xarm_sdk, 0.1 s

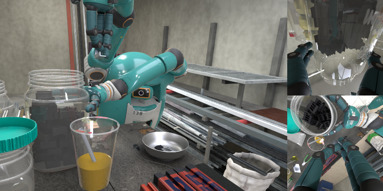R 522 -368 284, -1 2 -100, -65 76 2, 0, tips 0 9 141, 12 17 156, -12 15 157. L 486 -449 142, 52 -85 0, 85 52 0, 126, tips 0 88 138, 12 -66 147, -12 -66 147. Camera 1052 -537 300, -84 48 -23, 48 87 6
right.set_servo_cartesian([521.9, -367.8, 284.1, 178.7, 0.4, -139.1])
right.set_gripper_position(0)
right.move_thumb(0.0, 8.6, 141.1)
right.move_index(11.5, 17.0, 156.3)
right.move_middle(-11.5, 15.0, 156.5)
left.set_servo_cartesian([486.0, -449.0, 142.2, 53.8, 89.7, -4.7])
left.set_gripper_position(850)
left.move_thumb(0.0, 87.7, 137.5)
left.move_index(11.5, -65.6, 147.1)
left.move_middle(-11.5, -65.5, 147.3)

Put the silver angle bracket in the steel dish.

right.set_servo_cartesian([533.1, -320.8, 274.1, 178.4, 0.8, -146.6])
right.move_thumb(0.0, 11.5, 139.1)
right.move_index(11.5, 13.2, 155.7)
right.move_middle(-11.5, 13.3, 156.4)
left.set_servo_cartesian([486.0, -449.1, 142.2, 58.9, 89.7, 0.4])
left.set_gripper_position(819)
left.move_thumb(0.0, 80.1, 141.2)
left.move_index(11.5, -57.8, 148.8)
left.move_middle(-11.5, -57.9, 149.0)
